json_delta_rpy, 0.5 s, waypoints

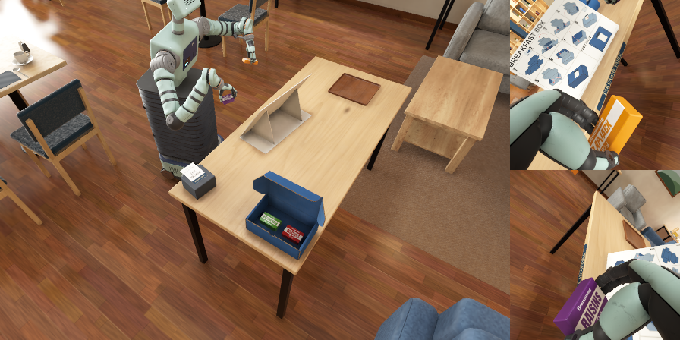R 427 -205 153, 0 0 -100, 65 76 0, 57, tips 13 3 105, 18 73 105, 4 73 105. L 428 209 153, 0 0 -100, -64 77 0, 31, tips 13 -16 104, 17 -60 105, 4 -60 105. Base. Camera 993 -1511 1195, -20 62 -76, 96 30 -1

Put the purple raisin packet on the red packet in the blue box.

{"right": {"position": {"x": 0.1, "y": -1.4, "z": -0.3}, "rotation": {"roll": 0.1, "pitch": 0.0, "yaw": 0.0}, "grip": 0.52, "thumb": {"thumb_x": 1.0, "thumb_y": 17.0, "thumb_z": -1.1}, "index": {"index_x": -0.9, "index_y": -10.2, "index_z": -1.0}, "middle": {"middle_x": -0.6, "middle_y": -6.9, "middle_z": -0.6}}, "left": {"position": {"x": 0.1, "y": -1.3, "z": 0.4}, "rotation": {"roll": 0.1, "pitch": 0.0, "yaw": 0.0}, "grip": 0.20, "thumb": {"thumb_x": 0.7, "thumb_y": -16.2, "thumb_z": -3.3}, "index": {"index_x": 0.3, "index_y": 9.4, "index_z": -2.3}, "middle": {"middle_x": -0.3, "middle_y": 5.9, "middle_z": -2.2}}, "base": {"forward": -29.5, "left": -102.5, "turn_left": 1.5}}
